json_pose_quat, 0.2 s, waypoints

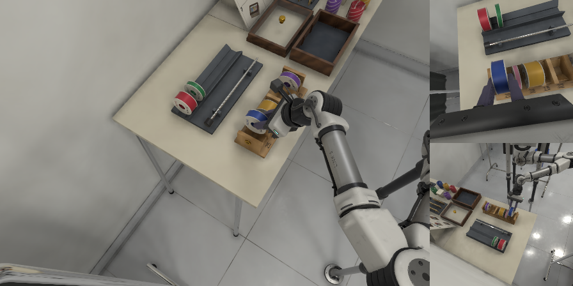R 669 26 134, 59 -9 -80, -15 -99 0, 27. Camera 574 469 894, 22 -38 -90, -91 -42 -5
{"arm": {"position": [0.669, 0.026, 0.134], "rotation": [0.026, 0.946, -0.072, 0.315], "gripper": 0.027}}

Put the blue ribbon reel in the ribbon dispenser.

{"arm": {"position": [0.668, 0.025, 0.119], "gripper": 0.000}}
